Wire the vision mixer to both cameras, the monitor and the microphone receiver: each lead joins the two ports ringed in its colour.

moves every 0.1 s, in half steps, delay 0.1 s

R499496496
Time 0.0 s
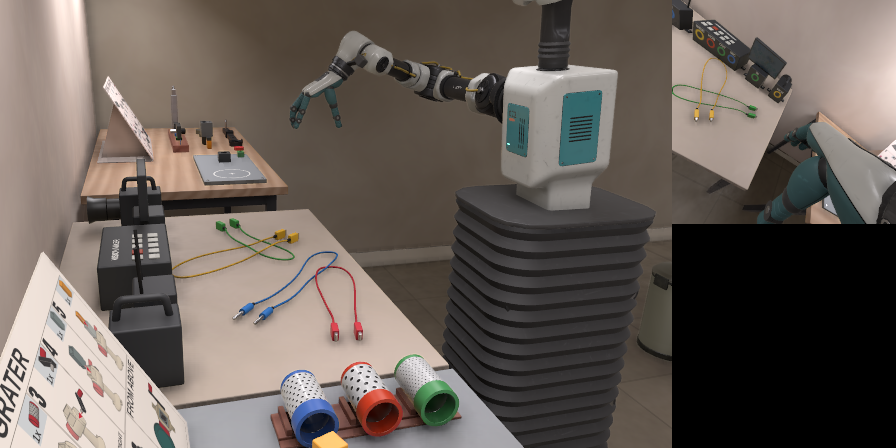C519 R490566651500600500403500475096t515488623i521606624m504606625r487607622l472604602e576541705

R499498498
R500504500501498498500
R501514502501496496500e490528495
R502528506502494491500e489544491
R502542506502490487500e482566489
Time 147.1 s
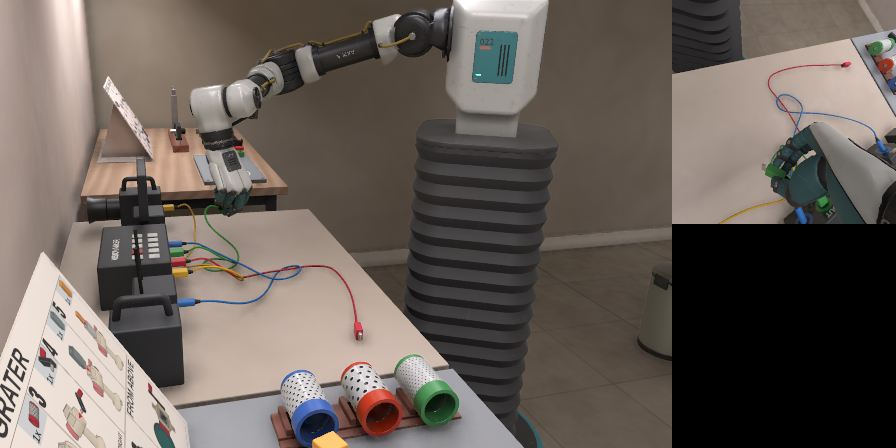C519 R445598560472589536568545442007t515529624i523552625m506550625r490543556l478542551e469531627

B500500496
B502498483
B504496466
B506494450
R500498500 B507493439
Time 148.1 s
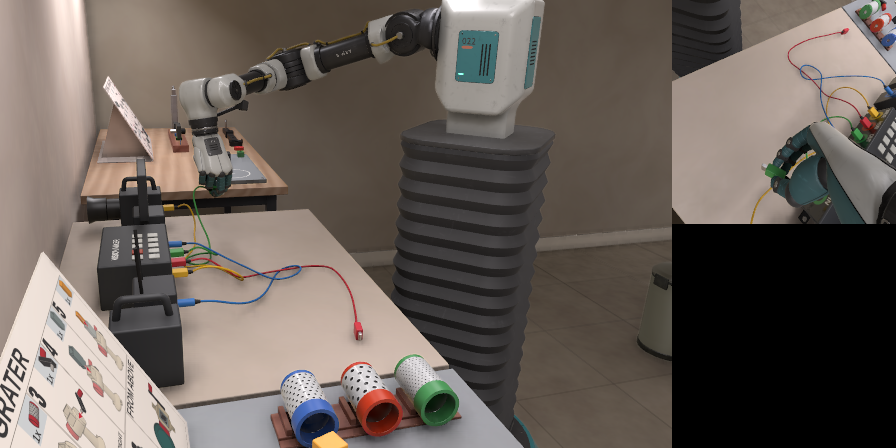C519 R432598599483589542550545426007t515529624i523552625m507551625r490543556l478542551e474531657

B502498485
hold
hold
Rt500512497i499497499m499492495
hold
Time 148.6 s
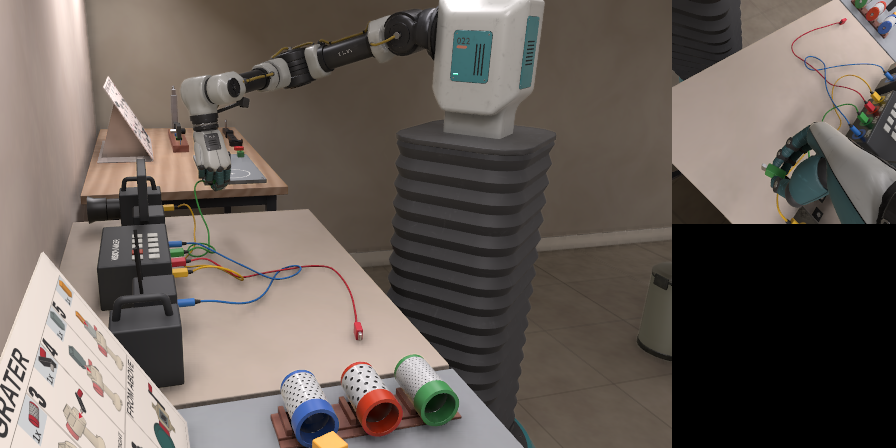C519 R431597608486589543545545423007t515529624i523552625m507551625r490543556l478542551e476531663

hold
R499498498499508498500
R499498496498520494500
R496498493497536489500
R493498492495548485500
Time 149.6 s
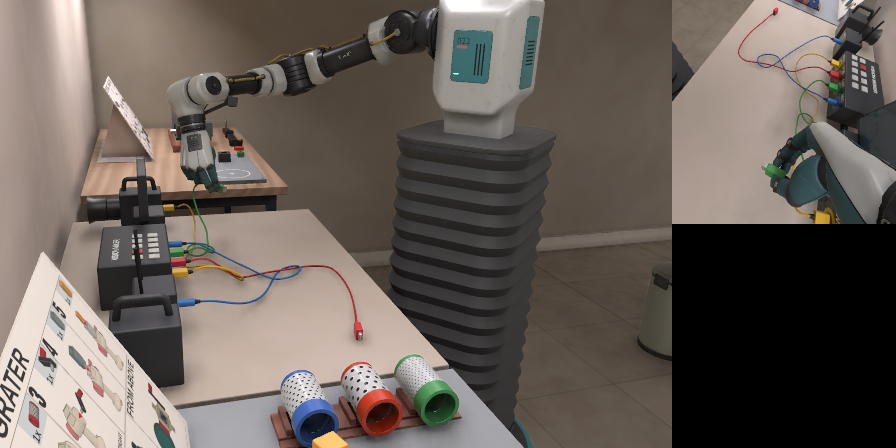C519 R429598606523590536507536407007t515529624i523553625m507550625r490543556l478542551e476535660

R491502492498558478500
R492504494497556476500
R492504494495556476500
R492504494497556476500
R492504494496556474500
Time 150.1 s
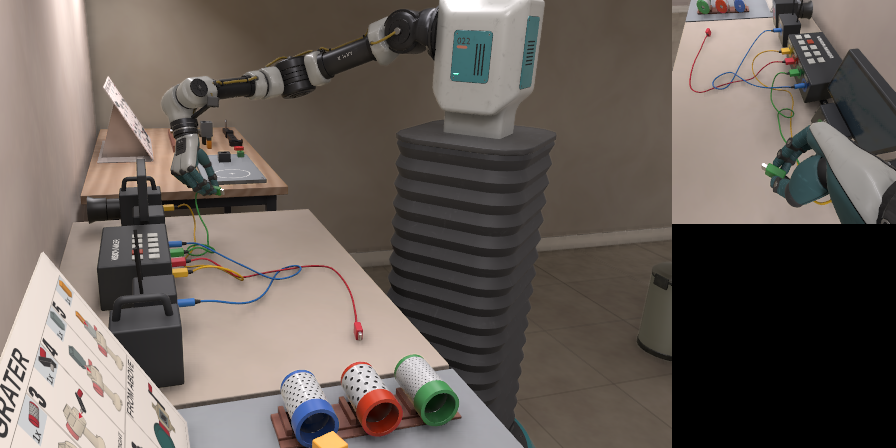C519 R428600603553584515468535412007t515529624i523553625m507550625r490543556l478542551e476536659

R494506493496554474500
R494506495498552473500
R494506495498552471500
R496506493497554470500
R496506495497554470500
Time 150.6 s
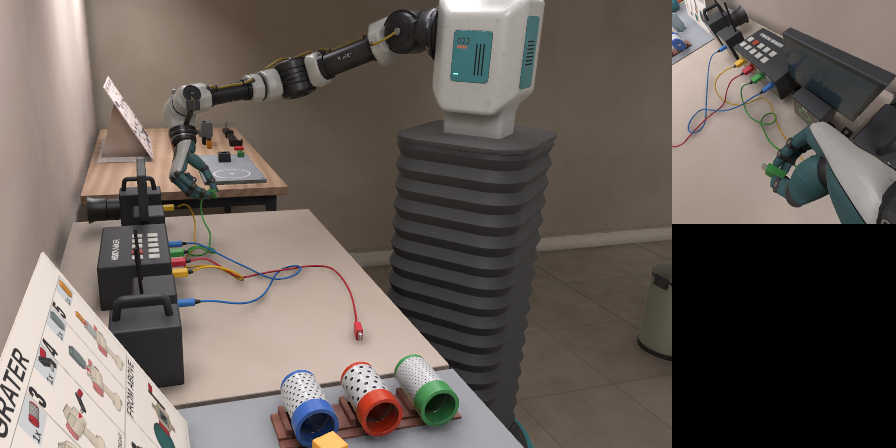C519 R426601601571569484441545433007t515529624i523553625m507550625r490543556l478542551e476537659

R496508495497552470500
R498508494497552468500t500512497m498491496
R498510492497552468500
R498508492497552468500
R498510492497552468500
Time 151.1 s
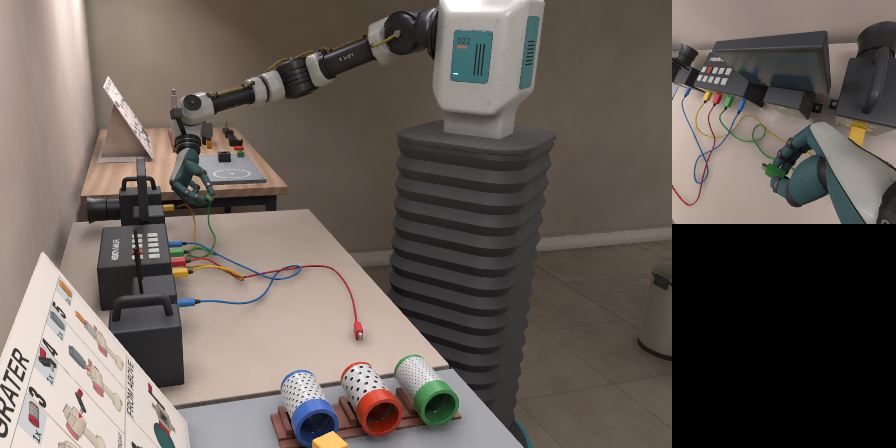C519 R424603598572548449431561461007t516529624i523553625m507550625r490543556l478542551e478537661

R499510490496550466500
R501512489496550466500
R500512487493550464500
R500512487493550464500
R500512487493550464500
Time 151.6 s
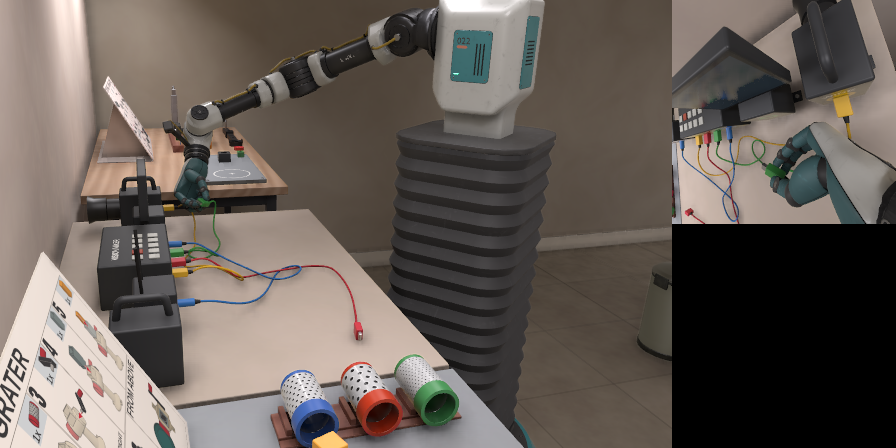C519 R423606595553526420441580487007t516529624i523553625m507550625r490543556l478542551e480536665

R502514485493550462500
R499514484493548462500
R499516484493548462500
R499518482492546465500
R498518480492546465500
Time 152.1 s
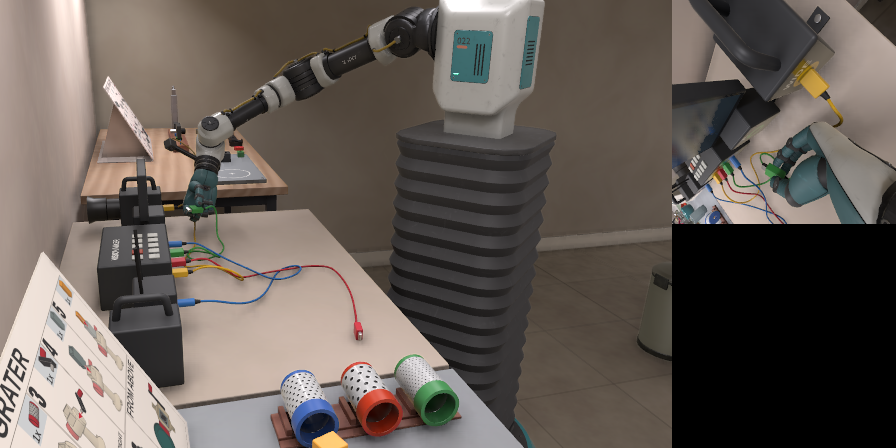C519 R421610590521509403467594501007t516529624i523553625m507550625r490543556l478542551e482538668

R494520479493540469500
R490518480494534475500
R484518482495524483500
R479514485497516489500
R480510489
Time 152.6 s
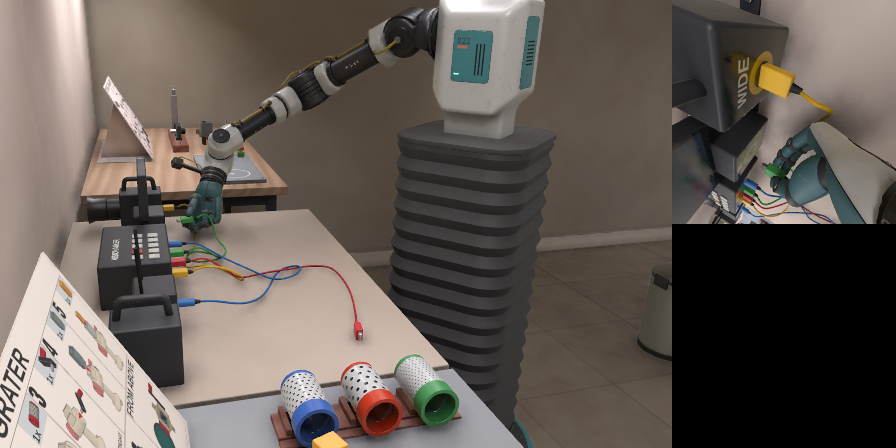C519 R417615586491501400491600502007t516529624i523553625m507550625r490543556l478542551e486545667

R487506491499504498500
R494502495t500514496i499494498m499493497
Rt500516496i499493498
R502500499500500500500t501518495i499492498m499492496
Rt501519494i498492497m498491495
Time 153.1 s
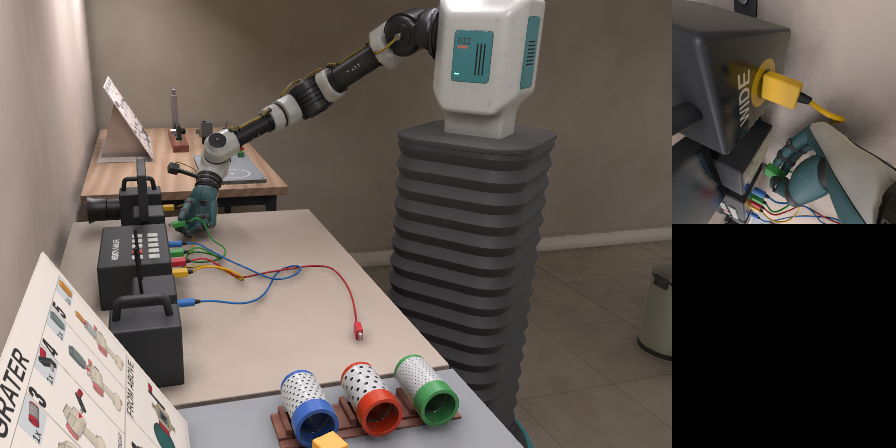C519 R414617584487501401494600501007t516529624i523552625m507550626r490543556l478542551e486549663

Rt501520494i498491497m498490495
R499498498501500502500
R499498496502500506500m500490495
R495498497504500507500
R493500496504500507500
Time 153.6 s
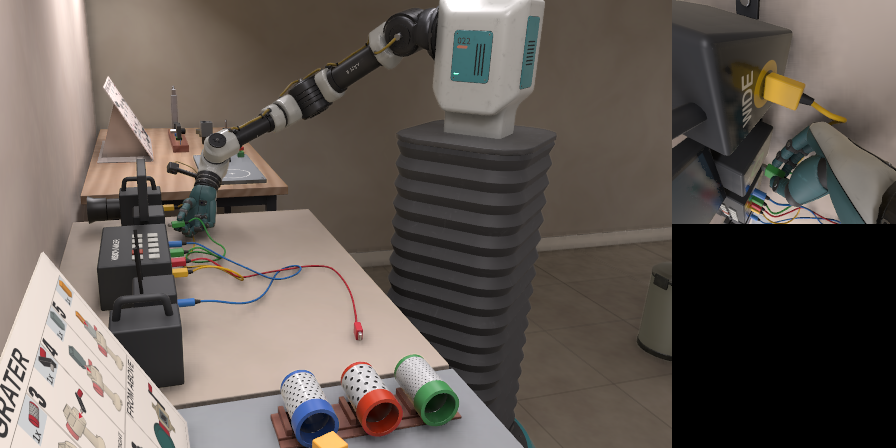C519 R413617584486502401493600503006t516529625i524552626m505549626r490543556l478542551e486549663

R491498497504500505500
R491498497501500504500
R493498496
R492496494
R492496494
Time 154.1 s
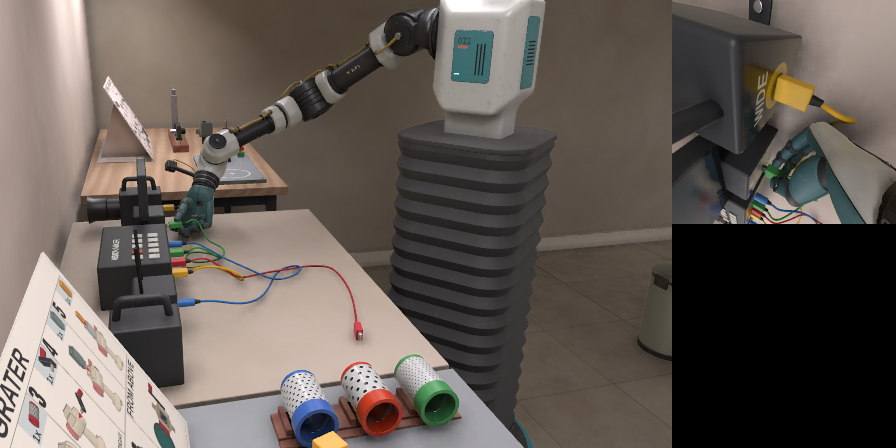C519 R411617584486504401490599505006t515529625i524551626m505549626r490543556l478542551e486551661

R492496494
hold
hold
R501496498
R508498500
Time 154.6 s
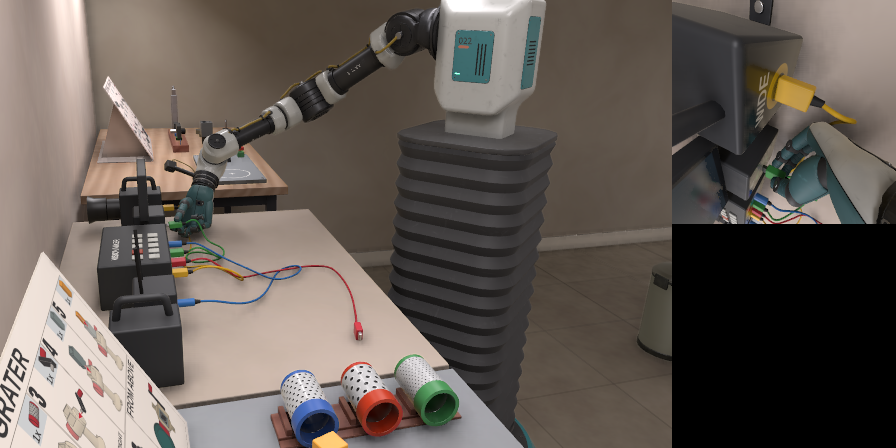C519 R411617584486504401490599505006t515529625i524551625m505549626r490543556l478542551e486551661

R507498502
R505498503
R503498503
R499496502
R496496499
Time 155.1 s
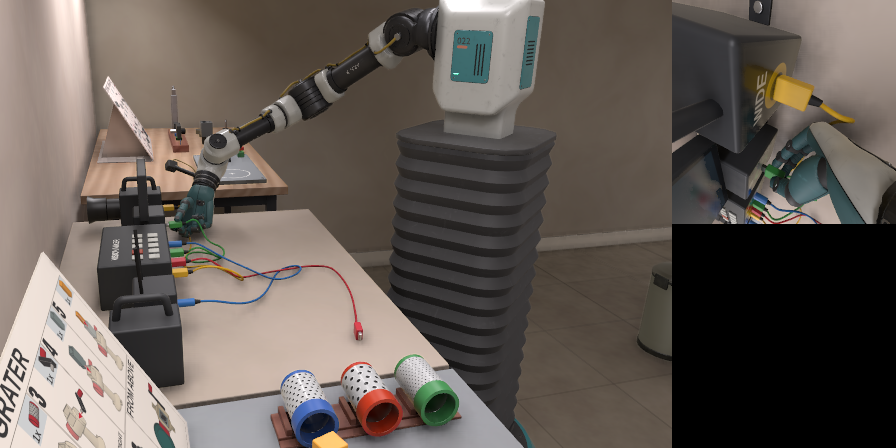C519 R412617584486504401490599505006t516529625i524551626m505549626r490543556l478542551e486550662

R493498498
R494496495
R494496495
R494496495
hold
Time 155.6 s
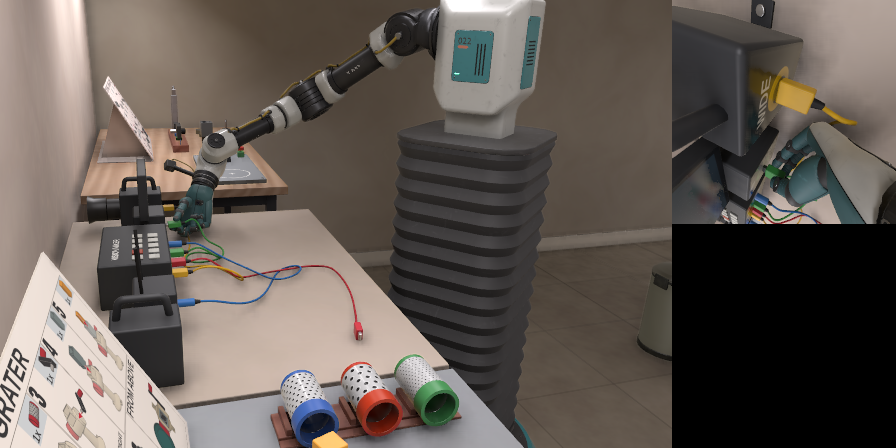C519 R411617585486504401490599505006t515529625i524551626m505549626r490543556l478542551e486551661

hold
R497496497
R501496498
R506496500
R511498503500500500500
R513498502t501519495m500491495
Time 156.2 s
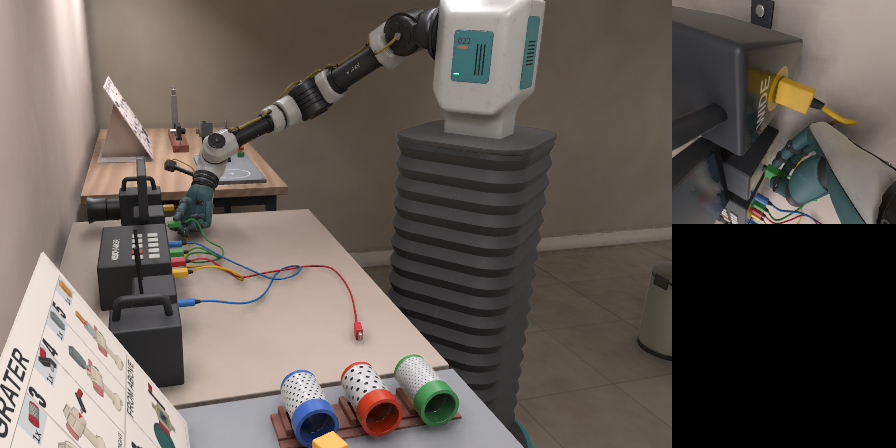C519 R411617585486504401490599505006t516529625i524551626m505549626r490543556l478542551e486550662

R513498502t501517496i498493498m500492496
Rt501519495i498492497m500491495
R506498500t501521494i498491496m500490494
Rt501522493i497490496m500489494
hold
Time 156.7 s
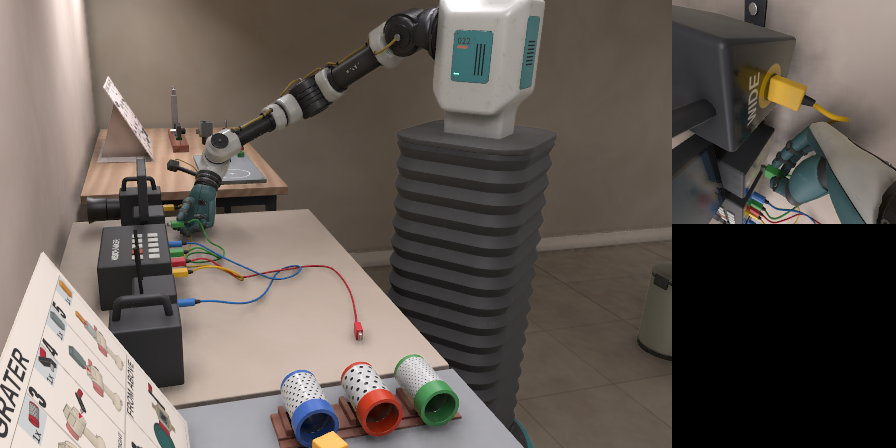C519 R413617585486504401490599505006t516529625i524551626m507549626r490543556l478542551e486549663

hold
Ri498491496
R501498496500498500500t500518495i499492497m497491495
R498498494503496497500t501520495
R495498491503496497500t501522493i498491496m497490494
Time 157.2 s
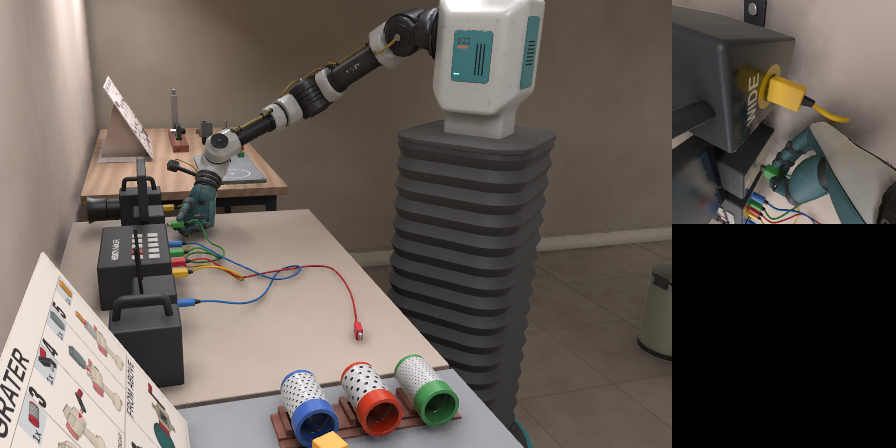C519 R413617585487504401490599505007t516528625i524551626m508549627r490543556l478542551e486549663

R493498492t501523493i497490496m498489494
R493498492499498498500
R491496492
hold
hold
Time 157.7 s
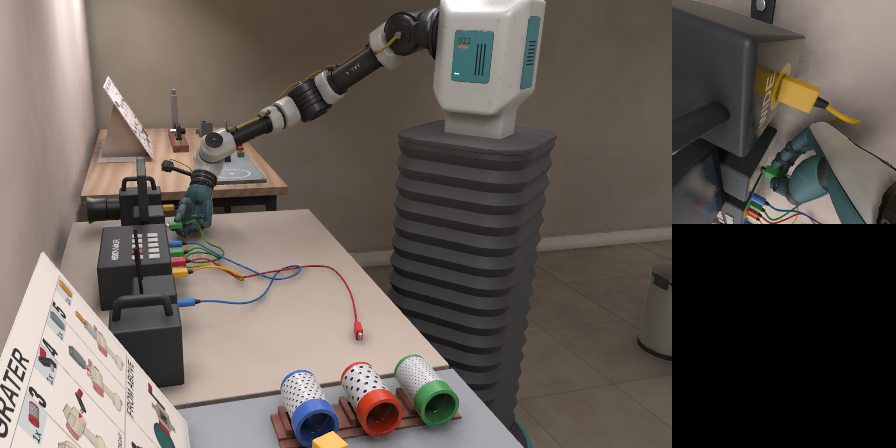C519 R411617584490506401493599507006t515528625i524550625m508549626r490543556l478542551e486551660

R492496494
hold
hold
R501496498
R508496500
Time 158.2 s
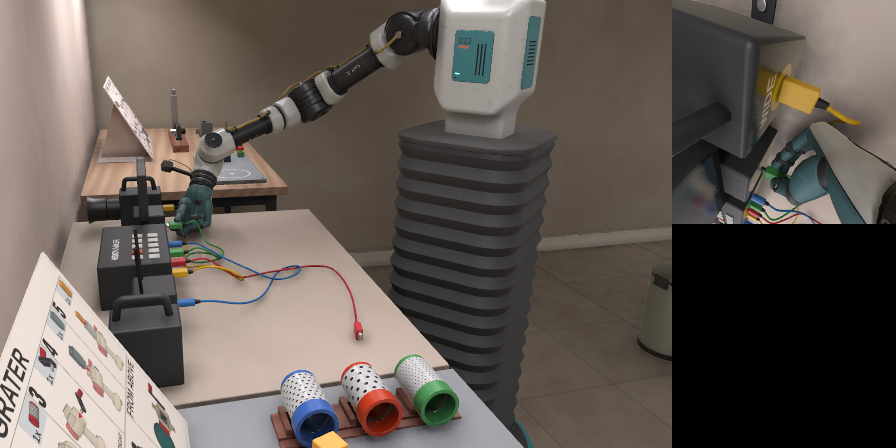C519 R411617584490506401493600507006t514528625i524550625m508549626r490543556l478542551e486551659

R508498500
R506500498
R503500497
R501498496
R496498495
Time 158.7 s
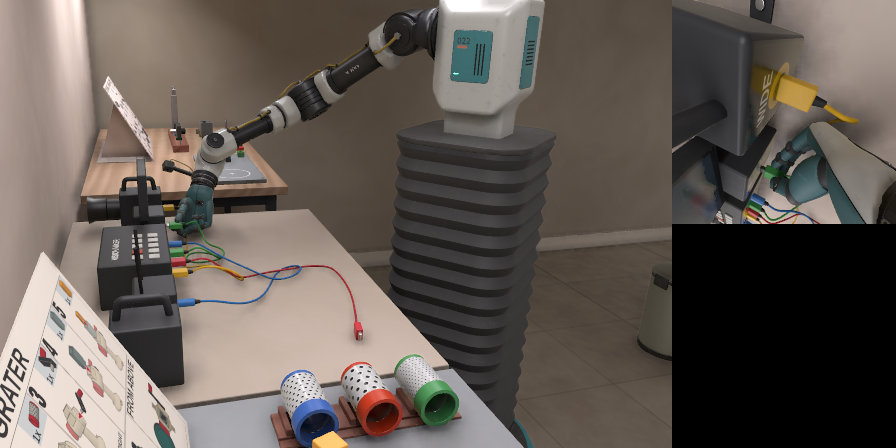C519 R412617584489506401492599507006t515528625i525550625m508549627r490543556l478542551e486551661

R494498495
R492498494
R492496494
R492496494
hold
